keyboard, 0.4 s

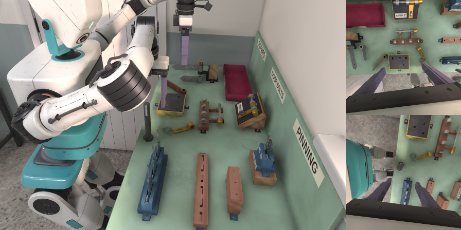R -74 482 748, 0 100 0, 99 0 -11, 84. L 51 411 1001, 0 100 0, 0 0 -100, 128. Base. Camera 1545, 1 58 81, 100 -2 0

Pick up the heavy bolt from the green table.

R> a15 f14 w44
